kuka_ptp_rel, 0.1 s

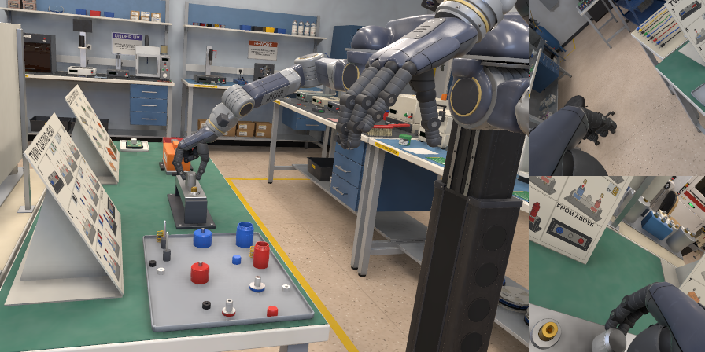R joints 81 88 -108 104 51 -48 59, 478 -389 965, 0 0 -100, 95 -30 0, 21, tips 14 28 124, 24 63 125, 7 65 125, -10 43 56, -22 42 51. L joints 94 88 -46 112 94 -97 18, 361 380 1226, 0 0 -100, -100 0 0, 96, tips 15 12 123, 21 -106 124, 4 -106 125, -13 -107 122, -28 -104 102. Torso joints 645. Base. Camera 663 867 1314, -29 -92 -26, -96 28 8

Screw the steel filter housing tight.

R: PTP_REL {A1 -3.76, A2 -0.79, A3 1.10, A4 -0.39, A5 -1.90, A6 -9.29, A7 10.94}
R: GRIP(5.8)
L: PTP_REL {A1 -0.19, A2 0.34, A3 0.19, A4 -0.31, A5 0.18, A6 -0.14, A7 0.07}
SET_torso({t1 -2.1})
